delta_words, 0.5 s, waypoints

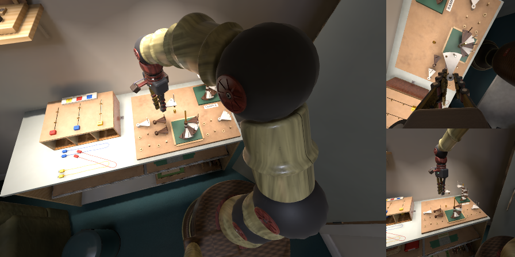R -138 602 464, -2 100 1, 65 2 -76, 17. Camera 876, 0 86 50, 100 0 0

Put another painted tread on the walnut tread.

R right 104 up 12 away 18 ccw 12 tipright 1 close 17
